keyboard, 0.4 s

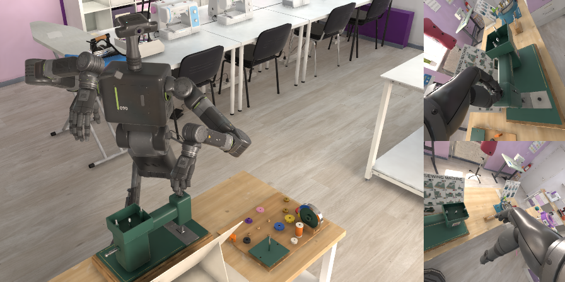R -415 746 1298, 0 100 0, -16 0 -99, 96, tips 15 -12 123, 21 106 124, 4 106 125, -13 107 122, -28 104 102. L -128 1012 1300, 0 100 0, 42 0 91, 3, tips 15 -37 125, 24 -55 126, 6 -57 125, -10 -43 56, -22 -42 51. Base. Camera 1280, 0 52 85, 100 1 0

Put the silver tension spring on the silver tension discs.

L> z3 thumb -2 12 3 index 2 -10 3 middle 0 -8 3
